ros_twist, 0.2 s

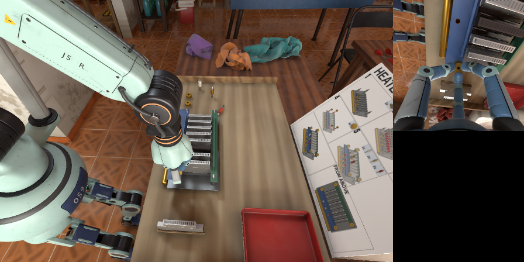R 407 -4 97, 1 0 -100, 95 -31 1, 13, tips 0 -15 145, 13 6 145, -13 7 145. Base. Camera 488 -250 566, -6 63 -77, 100 5 -3

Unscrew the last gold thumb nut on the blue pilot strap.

twist: {linear: {x: 0.000, y: -0.001, z: 0.011}, angular: {x: 0.00, y: 0.00, z: -1.99}}
gripper: {position: 0.024}
thumb: {thumb_x: 0.000, thumb_y: -0.028, thumb_z: 0.005}
index: {index_x: 0.029, index_y: 0.019, index_z: 0.004}
middle: {middle_x: -0.032, middle_y: 0.014, middle_z: 0.004}
cmd_vel: {linear: {x: 0.000, y: 0.000}, angular: {z: 0.00}}
